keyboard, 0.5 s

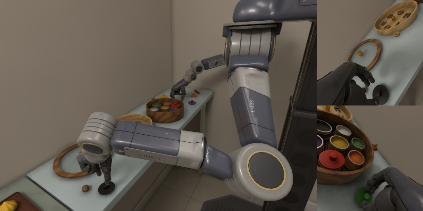R 104 418 1053, -1 100 0, -100 -1 10, 22, tips 15 27 124, 23 63 126, 6 65 125, -10 40 66, -22 39 59. L -183 392 404, 0 100 0, 60 0 -80, 32, tips 15 -23 125, 23 -70 126, 7 -70 125, -10 -40 66, -21 -39 59. Base. Camera 448, -2 39 92, 100 5 0

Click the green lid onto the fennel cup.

R> f4 x17 thumb -1 6 0 index 0 -8 0 middle 0 -8 0
